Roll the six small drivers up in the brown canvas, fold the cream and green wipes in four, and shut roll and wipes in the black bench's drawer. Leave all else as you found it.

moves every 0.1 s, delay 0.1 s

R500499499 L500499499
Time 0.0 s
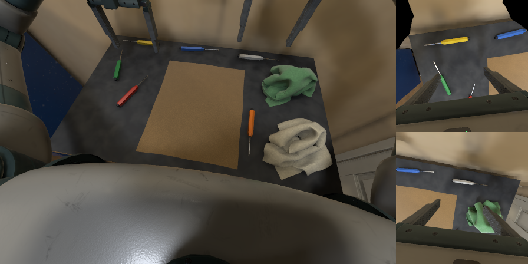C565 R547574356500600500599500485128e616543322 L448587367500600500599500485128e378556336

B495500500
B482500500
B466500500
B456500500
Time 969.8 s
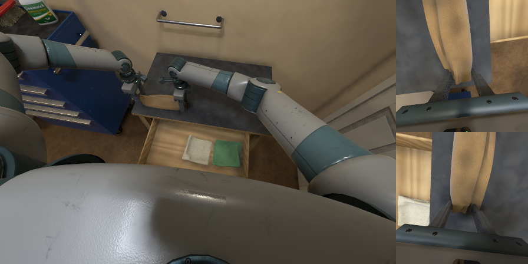C565 R480680372501600501517499599059e550599326 L419680381501600500483500401056e372563329

R500500498499500501495 L500500497500500501495
R500500497
R500500497499500500495 L500500497499500500496
L500500497499500500500
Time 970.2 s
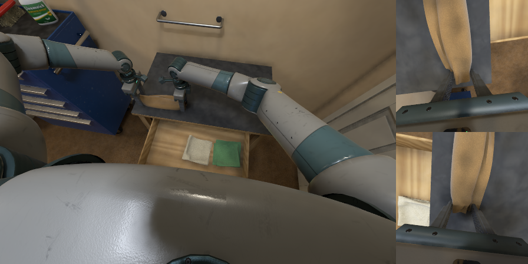C565 R480680372500600500517500599054e551599326 L419680381500600500483500401049e372563329

R501500498500500500497
hold
R501501498500500500495 L500501498500500501495
R501500497
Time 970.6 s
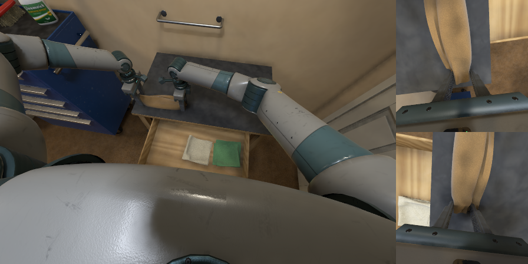C565 R480680372500600501517499599047e551599326 L419680381501600500483500401045e372563329

R501500497499500500495 L500500497499500500495
L499500497499500500500
R501500498499500500497 L499500497499500500497
hold
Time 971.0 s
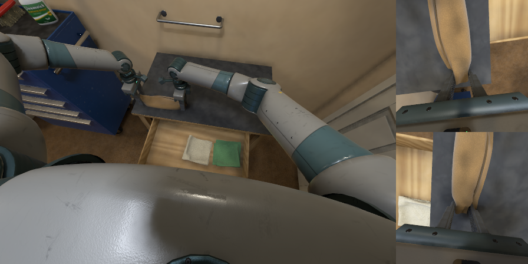C565 R480680372500600501517499599038e551599326 L419680381501600500484500401036e372563329

R501501498500500500495 L500501498500500501495
R500500497 L500500498
R500500497499500501496 L500500497500500501496
hold
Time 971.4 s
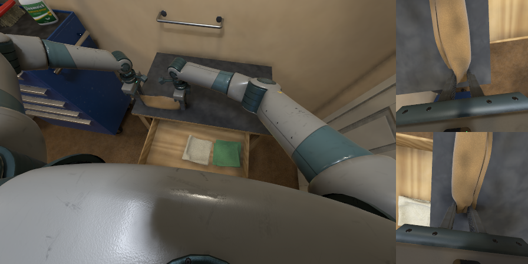C565 R480680372500600501516499599031e551599326 L419680381501600500484500401029e372563329

R501501498499500500497 L499500498499500500497
hold
R501500498500500500495 L499501498499500500495
R501500497
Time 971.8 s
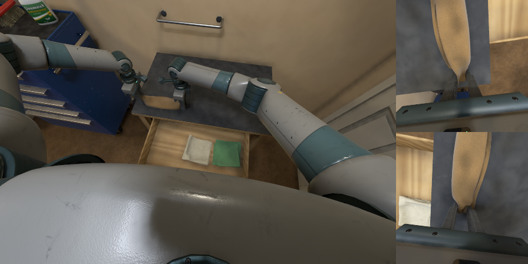C565 R479680372500600500516500599025e551599326 L419680380501600500484500401023e372563329

R501500497500500500496 L499500497500500501496
hold
R501500498499500500497
hold
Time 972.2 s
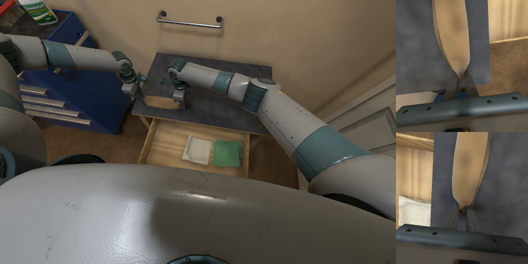C565 R479680371500600501516499599014e551599326 L419680380501600500484500401016e372563329

R501500498499500500495 L499500498500500500495
hold
R501500497500500500497 L499501498500500500497
hold
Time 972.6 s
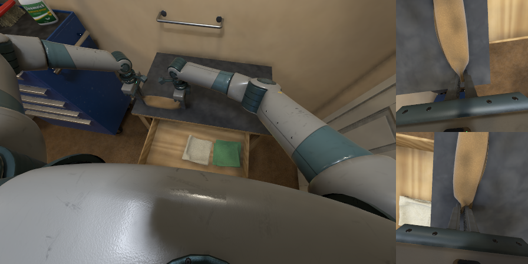C565 R479680371500600500516500599009e551599326 L419680380501600500484500401011e371563329

L499500498499500501497
hold
R501501498500500500497
hold
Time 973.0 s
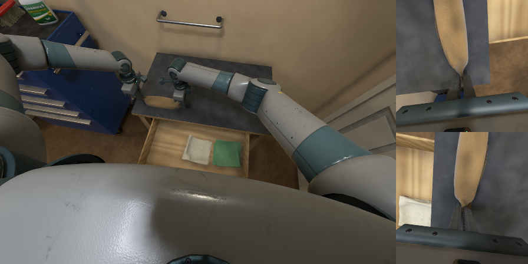C565 R479680371500600500516500599005e551600326 L419680380501600499483500401008e372563329

R501500498
R501500498499500500505
hold
hold
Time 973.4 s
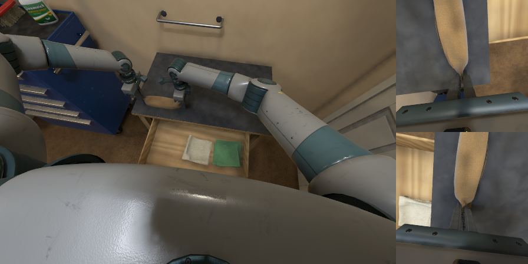C565 R479680371500600501516499599005e551600326 L419680380501600499483500401008e372563329

hold
hold
hold
hold
hold
